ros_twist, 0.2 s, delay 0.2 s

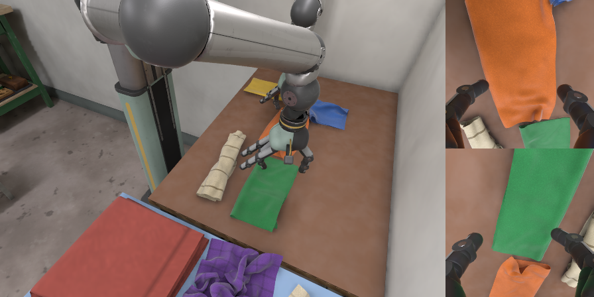R 485 -184 903, -3 2 -100, -94 -34 2, 83, tips 0 -55 146, 23 102 129, 0 45 147, -23 103 129. L 428 84 890, 3 1 -100, 96 -28 3, 83, tips 0 55 146, 23 -103 129, 0 -45 147, -23 -99 132. Base. Camera 565 -669 1429, -33 63 -70, 89 45 -2

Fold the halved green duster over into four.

right_twist: {linear: {x: 0.022, y: 0.002, z: -0.004}, angular: {x: 0.04, y: 0.02, z: 0.47}}
right_gripper: {position: 0.057}
right_thumb: {thumb_x: 0.000, thumb_y: 0.021, thumb_z: 0.000}
right_index: {index_x: 0.000, index_y: 0.000, index_z: 0.000}
right_middle: {middle_x: 0.000, middle_y: 0.000, middle_z: 0.000}
right_ring: {ring_x: 0.000, ring_y: 0.000, ring_z: 0.000}
left_twist: {linear: {x: -0.031, y: -0.042, z: 0.003}, angular: {x: -0.02, y: -0.01, z: 0.66}}
left_gripper: {position: 0.057}
left_thumb: {thumb_x: 0.000, thumb_y: -0.027, thumb_z: 0.003}
left_index: {index_x: 0.000, index_y: 0.000, index_z: 0.000}
left_middle: {middle_x: 0.000, middle_y: -0.001, middle_z: 0.000}
left_ring: {ring_x: 0.000, ring_y: 0.000, ring_z: 0.000}
cmd_vel: {linear: {x: 0.000, y: 0.000}, angular: {z: 0.00}}
